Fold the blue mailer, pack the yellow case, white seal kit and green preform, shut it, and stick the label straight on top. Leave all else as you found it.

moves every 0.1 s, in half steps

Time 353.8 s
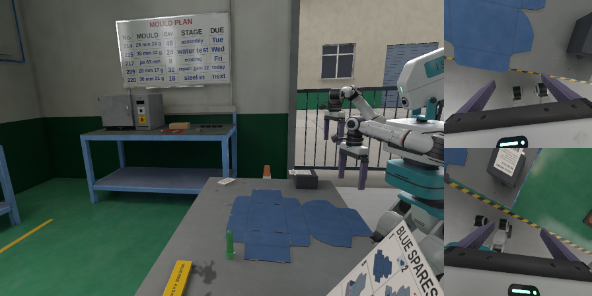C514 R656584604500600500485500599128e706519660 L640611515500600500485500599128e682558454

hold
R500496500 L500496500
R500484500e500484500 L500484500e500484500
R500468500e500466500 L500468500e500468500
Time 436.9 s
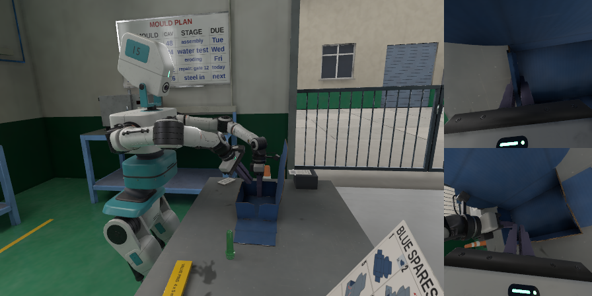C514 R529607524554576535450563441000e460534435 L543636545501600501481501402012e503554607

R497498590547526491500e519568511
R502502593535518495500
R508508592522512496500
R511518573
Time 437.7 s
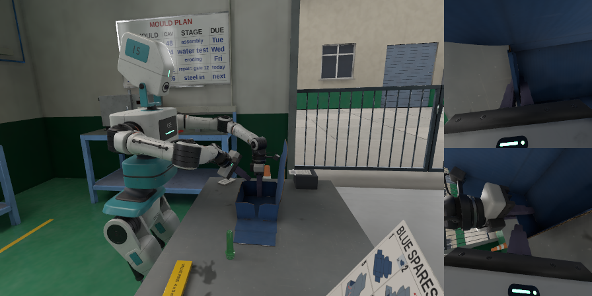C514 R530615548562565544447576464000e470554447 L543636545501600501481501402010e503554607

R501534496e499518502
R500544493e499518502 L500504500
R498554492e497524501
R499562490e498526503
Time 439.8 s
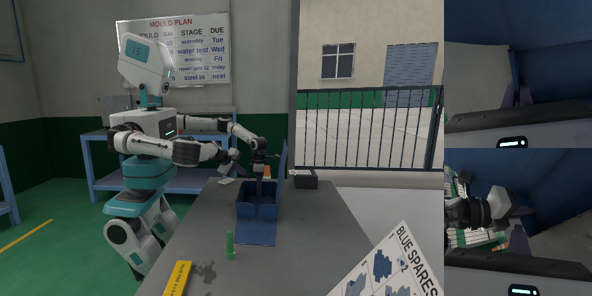C514 R531612548562565544447576463000e470552447 L543636546502600500481501402009e503554607

R501540498e499526504
R501538496e497524501
R500548493e497524501
R499558490e498526503 L501502498
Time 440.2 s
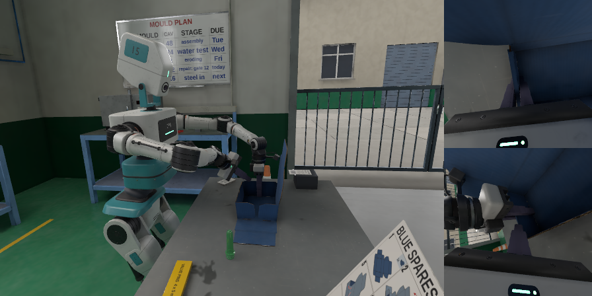C514 R531615548564562545449578465000e470557447 L543636546502600501481501402009e503554607

R499564490e498526503 L501494498
R498570489e500524507 L501484498
R498574489 L501476498
R499578487 L504474498
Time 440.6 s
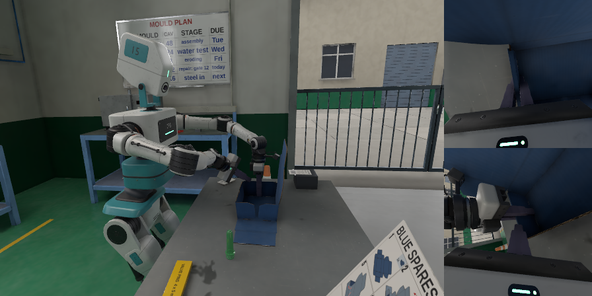C514 R531616548566559547451581466000e469559446 L543635546501600501481501402010e503553607

R499580487 L504484498
L506498499
L506512499
L506520499
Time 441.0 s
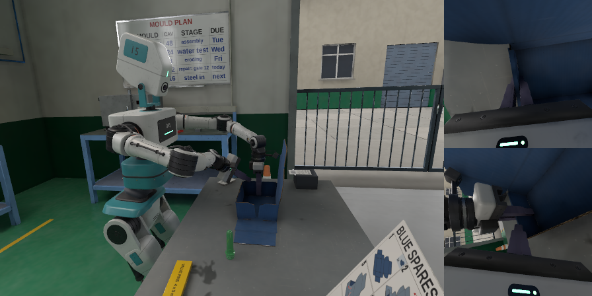C514 R531616548566558547452581467000e468560446 L543634546501600501481501402010e503553607

L506524499
L504528498
R499580487
hold
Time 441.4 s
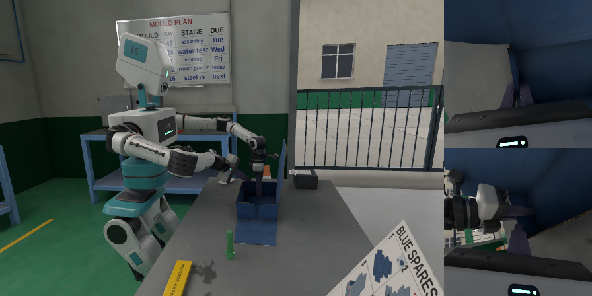C514 R531616548566558547452581467000e468560445 L543636546502600501481501402010e503554607

hold
hold
hold
R499580487
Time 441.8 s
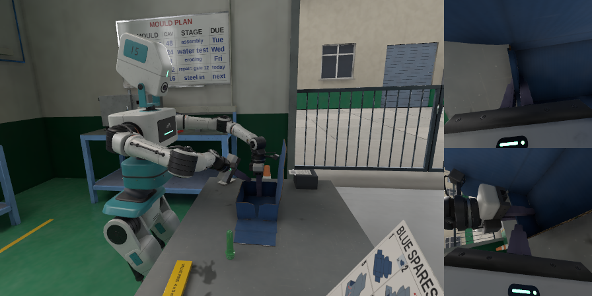C514 R531616548566558547452581467000e468560445 L543636546502600501481501402009e503554607

hold
hold
hold
hold
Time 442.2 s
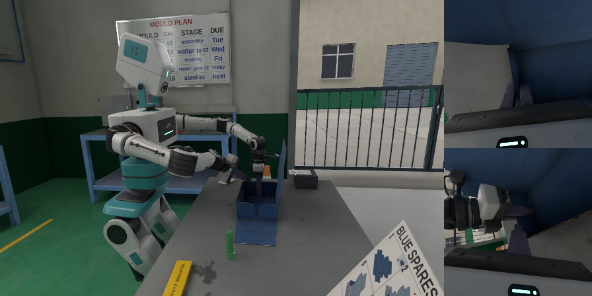C514 R531616548566558547452582467000e468560445 L543636546502600501481501402009e503554607

hold
R500550493 L501516498502500501490
R499516494
R487480487 L500516500
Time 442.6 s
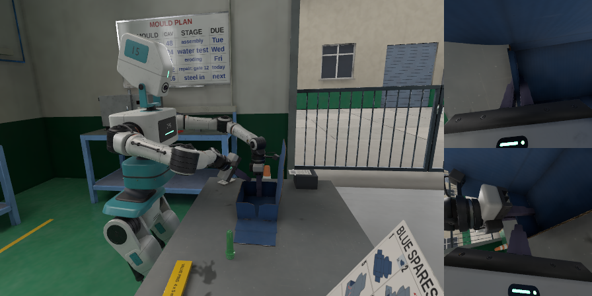C514 R531615548564562546449579465000e469557446 L543636546502600500481501402010e503554608

R472446474e495436482
R455424463
R446434451498500503500
R453456430493494507500
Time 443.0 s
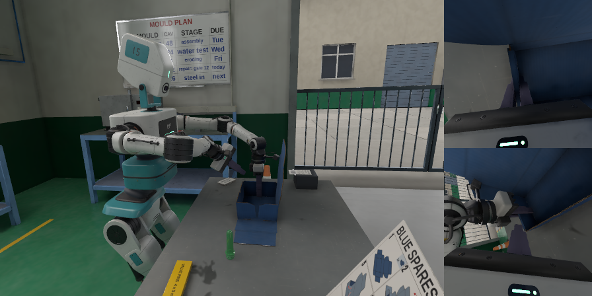C514 R522602540563565543446576464000e465546438 L543636546502600500481501402009e503554608

R467480413486490510500
R487504402483486515500
R501520399480484518500e444452458
R507524396479482520500e454466469
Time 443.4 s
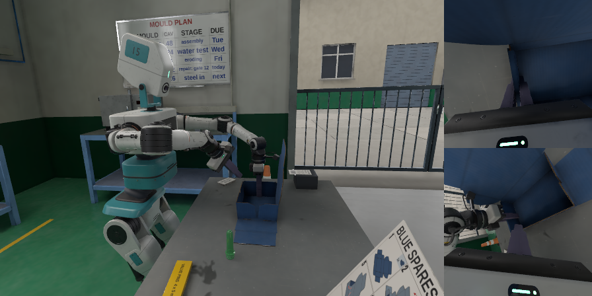C514 R518601520552575540444566450000e452535426 L543636546502600500481501402009e503554608

R507524396478482519500e460482473
R507526396479482517500e468494479
R507526396479482517500e477500484
R508526395478484519500e487500491
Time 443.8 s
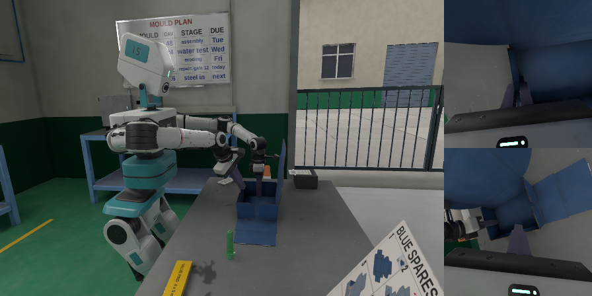C514 R519606498536587534444549434000e444533421 L543636546502600500481501402009e503554608

R508526395478484519500
R507526396479482517500
R506526395479482517500
R507524394479482517500
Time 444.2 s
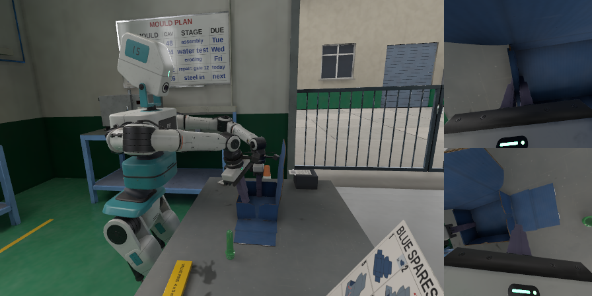C514 R520611475521595523448531420000e443535420 L543636546502600500481501402009e503554608

R508524395479482517500
R508524395476484518500e523498516
R508526395477484516500e527498518
R509538407481486514500e527508518
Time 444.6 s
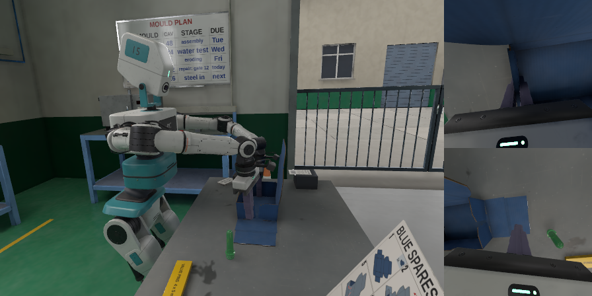C514 R522616452506599510456512411000e447535423 L543636546502600500481501402009e503554608

R507554425482488512500
R504562455488492507500
R502560482
R502554494497500501500
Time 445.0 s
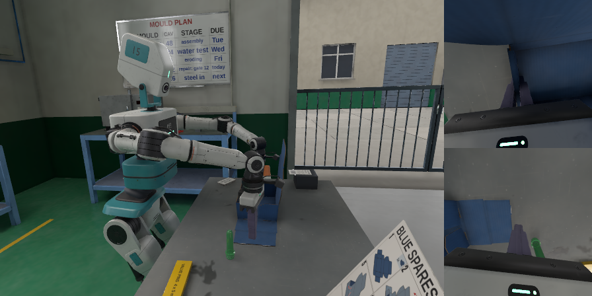C514 R522628441499600503461502408000e452540425 L543636546502600500481501402009e503554608

R503546499
R502528501
hold
hold
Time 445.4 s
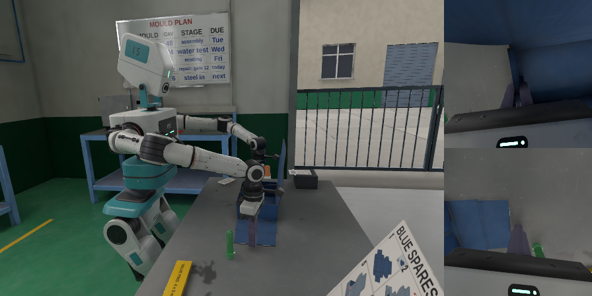C514 R522634441499600502461501408000e453543426 L543636546502600500481501402009e503554608

R503502499
R503504499
R503514502501502498500
R505522503
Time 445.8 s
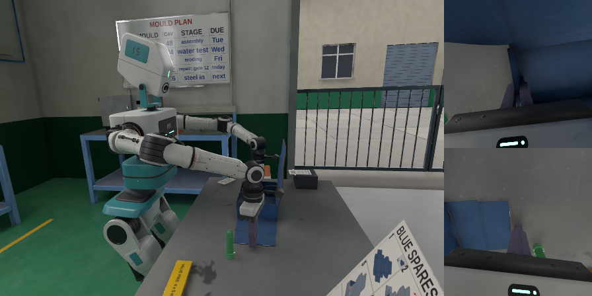C514 R522636441500600502460502408000e453544426 L543636546502600500481501402009e503554608

R504518505
R504510508498500499500
R505504513
R505502518
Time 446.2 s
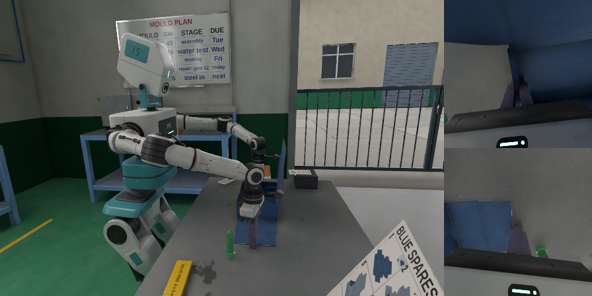C514 R523637443501600501460502408000e454545427 L543636546502600500481501402009e503554608

R504498512503500499500
R503494507506500499500
R503490507511500498500
R503486507514500497500
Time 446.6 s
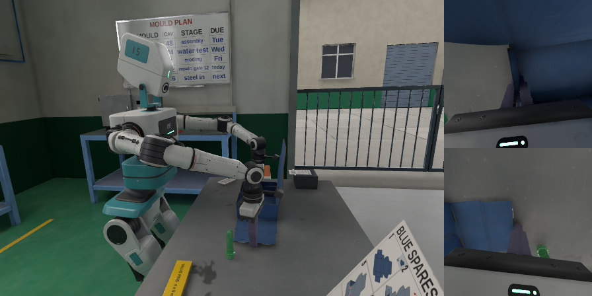C514 R523636444502600506460506409000e453544426 L543636546502600500481501402009e503554608

R504482508516500498500
R503480509517500497500
R503478509518500495500
R502476511519500496500
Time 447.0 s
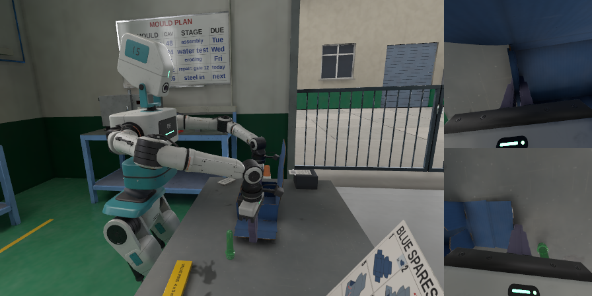C514 R523631444504598517460517410000e449545423 L543636546502600500481501402009e503554608

R504476512521500497500
R504474515522500496500
R507470526519500496500
R509464537517500497500
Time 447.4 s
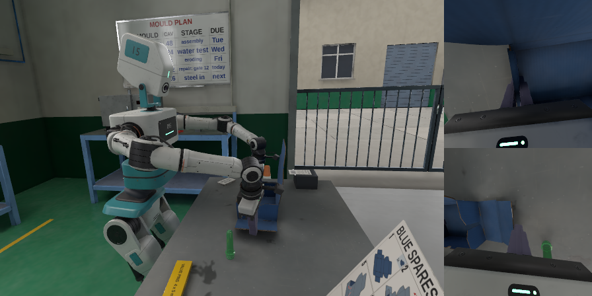C514 R524624448507595530461530413000e446545421 L543636546502600500481501402009e503554608

R512464547511498498500e507484504
R511472551504496498500
R514482558497492498500
R514494558494490498500
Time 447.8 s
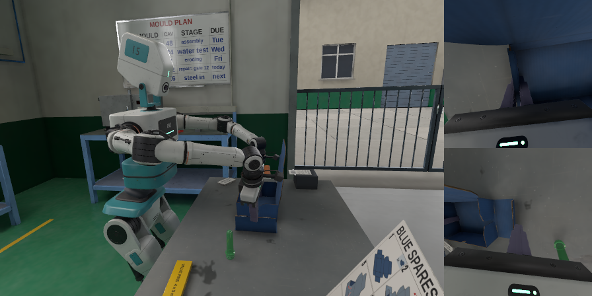C514 R526618458507595532465532412000e448542423 L543636546502600500481501402009e503554608

R509522540493494500500
R505554518492498502500
R504570505491498503500
R502560504492500502500
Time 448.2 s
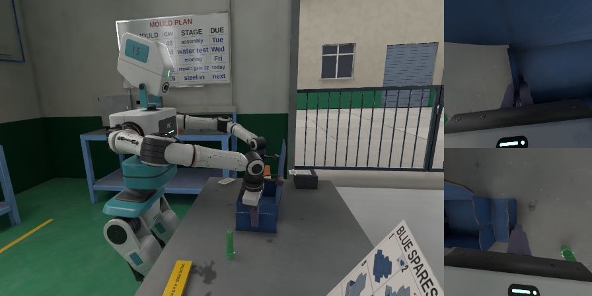C514 R527628462505597525467525409000e453544426 L543636546502600500481501402009e503554608

R503524509496498499500
R503486517
R508462527500496500500
R510456538501494498500
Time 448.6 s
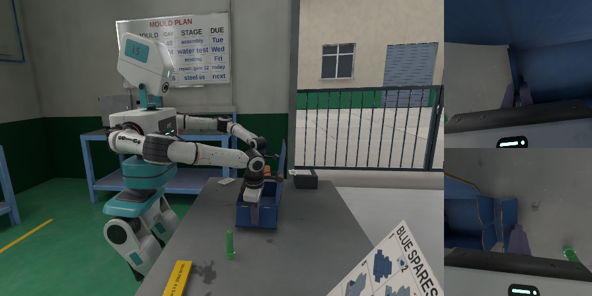C514 R528625465505597523468524408000e454543427 L543636546502600500481501402009e503554608

R513454549499490497500
R514456558499488497500e517470521
R517464567499488497500
R518472570497488498500
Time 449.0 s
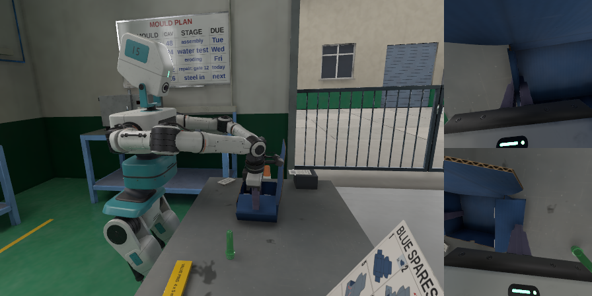C514 R530616478505597523477523406000e459538432 L543636546502600500481501402009e503554608

R517482567491490499500
R516494559484494502500
R510508536478498504500
R505520513472500505500
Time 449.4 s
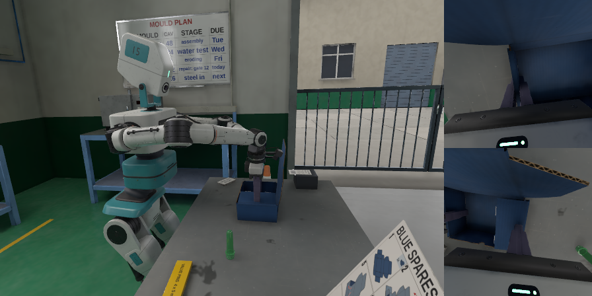C514 R532615488502600510480510402000e467535443 L543636546502600500481501402009e503554608

R504526501472500505500
R504528498475500505500
R502526497486500503500
R502518497
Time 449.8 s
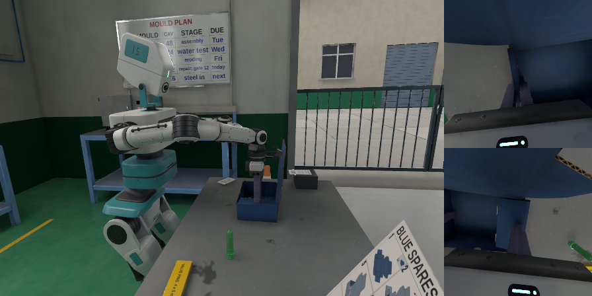C514 R532617488500600495480495402000e472534451 L543636546502600500481501402009e503554607

R502502494506500499500
R501488496510500499540
R503486507508500498540
R507494519504500498540
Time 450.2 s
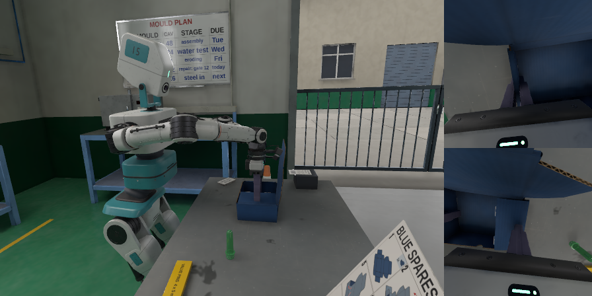C514 R532615489500600500480500402000e470533449 L543636546502600500481501402009e503554608

R506500516500500500540
R504502505500500500540
R502502501502500501540
R501502498502500501524
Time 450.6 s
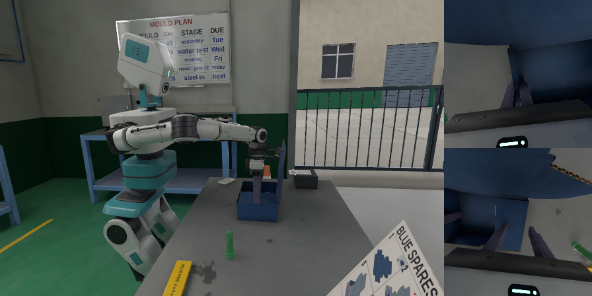C514 R533615490500600500480500402064e471533450 L543636546502600500481501402009e503554608

hold
hold
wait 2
R506516502500498500500
R509528501500498500492
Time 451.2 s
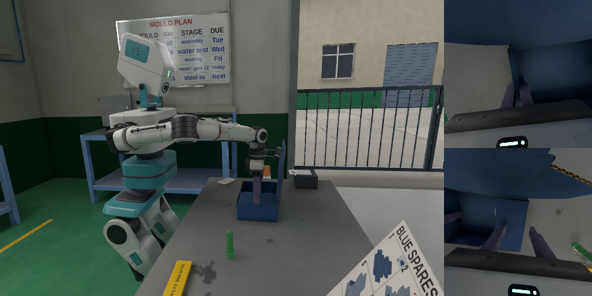C514 R533616490500600501480501402064e471534450 L543636546502600500481501402009e503554608

R506528494
R502522489500500500482
R501520488
R501522488498500499483
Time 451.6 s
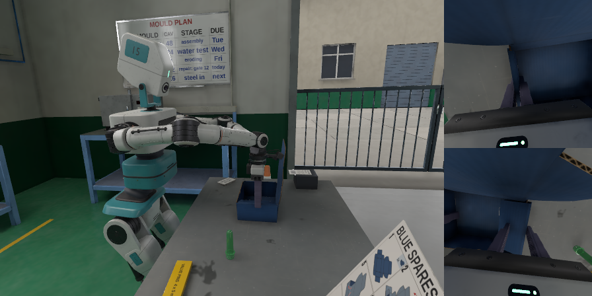C514 R534620489501600501481501402046e471536450 L543636546502600500481501402009e503554608

R499528487
R499530490499500502493e500506500
R499528494
R499526497499500502494
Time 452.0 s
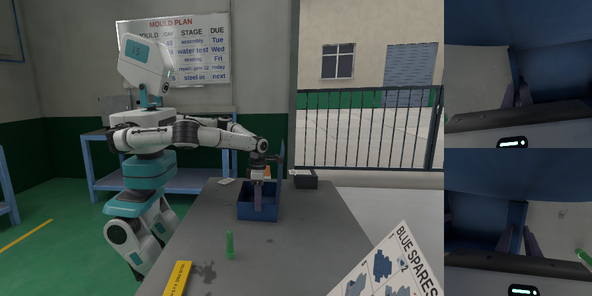C514 R533625488501600501481501402030e471538450 L543636546502600500481501402009e503554607

R501528498
R502526501500500500494
R500526500
R500530500
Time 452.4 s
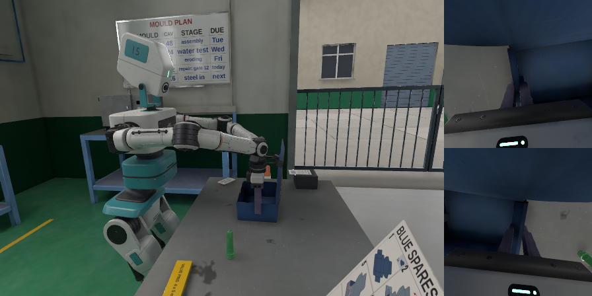C514 R533628488501600501481501402022e472539450 L543636546502600500481501402009e503554607

R499528497499500502500
R499520494499500502494
R499516494
R498514492498500503490
